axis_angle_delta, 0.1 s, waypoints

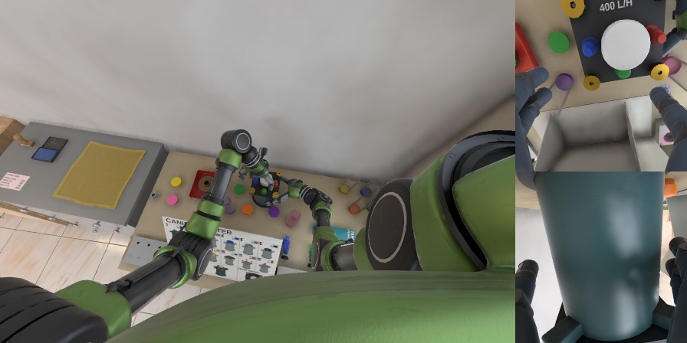R 443 -162 84, 33 93 -17, -94 34 1, 126, tips 0 -75 145, 12 75 146, -12 75 147. L 429 -100 224, 0 0 -100, -66 -75 0, 102, tips 0 60 146, 12 -60 147, -12 -59 147. Base. Head -14 63. Camera 94 -17 984, 44 -11 -89, -25 -97 0

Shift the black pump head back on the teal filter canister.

right position: -1.8 -5.3 1.3; rotation: -0.07 0.17 0.98 0.1; thumb: 0.0 0.1 0.0; index: 0.0 -0.1 0.0; middle: 0.0 0.0 0.0
left position: 1.3 -3.3 0.4; rotation: 0.01 0.01 1.00 11.4; gripper: 12.6; thumb: 0.0 1.5 -0.1; index: 0.0 -1.4 0.0; middle: 0.0 -1.6 -0.1
base: 0.0 0.0 0.0
head: 0.1 0.0
